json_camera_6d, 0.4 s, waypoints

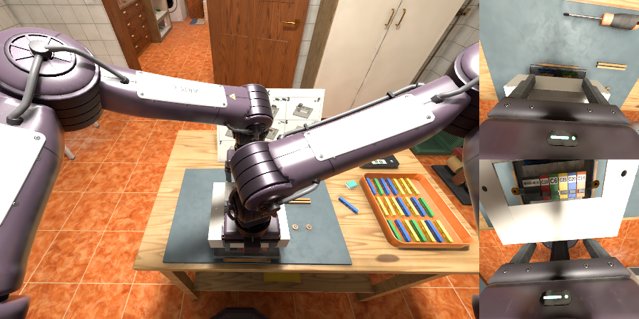R 24 209 485, 0 69 72, 100 0 0, 95. L 23 67 612, 1 66 75, 100 -1 0, 95. Base. Camera 650, 0 -67 -74
{"right": {"position": [0.024, 0.209, 0.485], "rotation": [-0.003, -0.724, 0.690, 1.000, -0.001, 0.004], "gripper": 0.095}, "left": {"position": [0.023, 0.067, 0.612], "rotation": [-0.003, -0.753, 0.658, 1.000, -0.006, -0.002], "gripper": 0.095}, "base": [0.000, 0.000, 0.000]}

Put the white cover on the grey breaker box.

{"right": {"position": [0.024, 0.211, 0.499], "rotation": [0.009, -0.740, 0.672, 1.000, 0.007, -0.006], "gripper": 0.095}, "left": {"position": [0.025, 0.083, 0.616], "rotation": [0.007, -0.740, 0.672, 1.000, 0.002, -0.009], "gripper": 0.095}, "base": [0.000, 0.000, 0.000]}
